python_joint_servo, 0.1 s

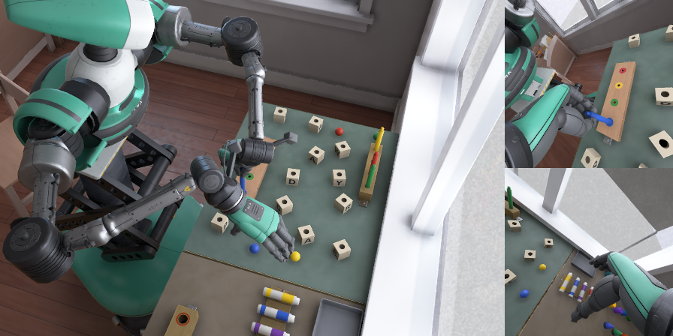R joints 109 68 -80 111 72 -76 44, 562 -268 236, 0 -1 -100, 100 0 0, 96, tips 15 -12 123, 21 106 124, 4 106 125, -13 107 122, -28 104 102. L joints 110 0 -102 73 117 -114 -151, 433 -21 123, -1 0 -100, 71 -70 -1, 0, tips 14 -36 124, 25 -55 126, 6 -44 123, -10 -43 55, -22 -42 51. Torso joints 165. Base. Camera 708 -805 1157, -19 60 -78, 95 31 1
right.servo_j([1.897, 1.192, -1.397, 1.946, 1.254, -1.335, 0.769])
right.gripper.move(0.096)
right.move_thumb(0.015, -0.012, 0.123)
right.move_index(0.021, 0.106, 0.124)
right.move_middle(0.004, 0.106, 0.125)
right.move_ring(-0.013, 0.107, 0.122)
right.move_little(-0.028, 0.104, 0.102)
left.servo_j([1.921, 0.007, -1.773, 1.276, 2.049, -1.994, -2.640])
left.gripper.move(0.000)
left.move_thumb(0.014, -0.036, 0.124)
left.move_index(0.025, -0.055, 0.126)
left.move_middle(0.006, -0.044, 0.123)
left.move_ring(-0.010, -0.043, 0.055)
left.move_little(-0.022, -0.042, 0.051)
torso.move(0.165)
base.move(0.000, 0.000, 0.000)

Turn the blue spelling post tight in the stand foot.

right.servo_j([1.897, 1.191, -1.397, 1.947, 1.254, -1.336, 0.771])
left.servo_j([1.924, 0.008, -1.772, 1.289, 2.031, -2.001, -2.668])
left.move_thumb(0.016, -0.055, 0.117)
left.move_index(0.020, -0.038, 0.118)
left.move_middle(0.006, -0.046, 0.123)
left.move_ring(-0.010, -0.043, 0.056)
